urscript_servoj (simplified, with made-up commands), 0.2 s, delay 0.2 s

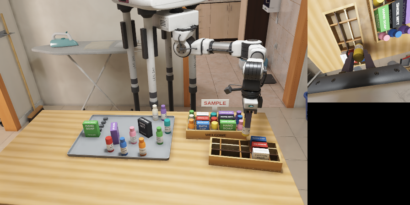R joints -31 92 84 86 88 95 80, 800 -121 155, 1 0 -100, -70 71 -1, 29. Torso joints 682. Base. Camera 1364 -864 759, -76 43 -49, 53 85 -7
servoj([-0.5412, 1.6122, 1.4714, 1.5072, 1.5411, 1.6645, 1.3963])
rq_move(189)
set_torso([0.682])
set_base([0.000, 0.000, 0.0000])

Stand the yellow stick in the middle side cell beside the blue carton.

servoj([-0.5421, 1.5503, 1.5146, 1.5158, 1.6002, 1.6177, 1.3934])
rq_move(208)
set_torso([0.681])
set_base([0.000, 0.000, -0.0002])
